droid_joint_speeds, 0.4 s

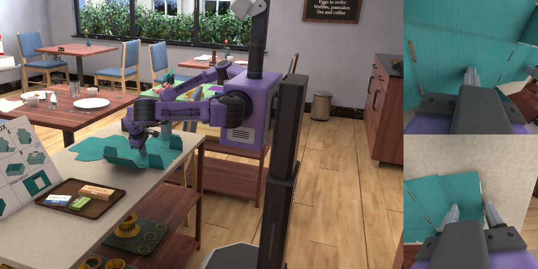R joints 97 41 60 85 -57 -74 56, 554 -224 23, 0 9 -100, 5 -100 -9, 60. L joints 91 28 64 83 -54 -53 61, 544 42 16, 3 -41 -91, 4 -91 41, 0. Torso joints 716. Base. Camera -260 1392 722, 33 -87 -36, -93 -36 3

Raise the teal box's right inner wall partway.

[0.13, -0.05, -0.01, 0.06, 0.10, -0.09, 0.12, 0.37, 0.00, 0.01, 0.00, 0.00, 0.00, 0.00, -0.01, 1.00, 0.000, 0.000, 0.000, -0.002]
